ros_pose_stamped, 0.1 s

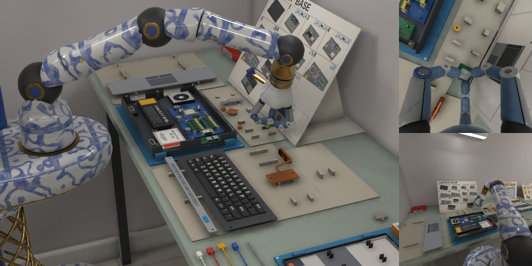R 622 -183 36, 0 38 -93, 100 -2 -1, 21, tips 0 -18 133, 16 9 133, -17 9 132. Base. Camera -69 -1615 832, 29 84 -46, 94 -34 -3
pose: {position: {x: 0.6218, y: -0.1828, z: 0.0358}, orientation: {x: -0.701, y: -0.687, z: -0.135, w: 0.136}}
gripper: {position: 0.0213}
thumb: {thumb_x: 0.0000, thumb_y: -0.0180, thumb_z: 0.1327}
index: {index_x: 0.0165, index_y: 0.0095, index_z: 0.1327}
middle: {middle_x: -0.0165, middle_y: 0.0094, middle_z: 0.1324}
base: {forward: 0.0000, left: 0.0000, turn_left: 0.000}

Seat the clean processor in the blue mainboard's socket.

pose: {position: {x: 0.6072, y: -0.1638, z: 0.0428}, orientation: {x: -0.751, y: -0.636, z: -0.121, w: 0.127}}
gripper: {position: 0.0063}
thumb: {thumb_x: 0.0000, thumb_y: -0.0150, thumb_z: 0.1308}
index: {index_x: 0.0114, index_y: 0.0065, index_z: 0.1297}
middle: {middle_x: -0.0116, middle_y: 0.0074, middle_z: 0.1296}
base: {forward: 0.0000, left: -0.0001, turn_left: 0.000}
